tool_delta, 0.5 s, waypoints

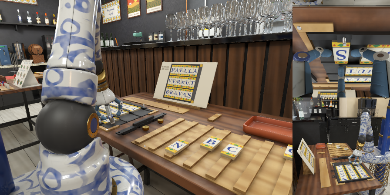R -166 290 759, 18 97 18, -27 -12 95, 54, tips 0 -35 136, 30 17 136, -30 17 136. Base. Camera 291, -1 25 97, 100 4 0

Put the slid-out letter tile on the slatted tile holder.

R501499502500500499489t500506497i496498496m504498496 B500500500
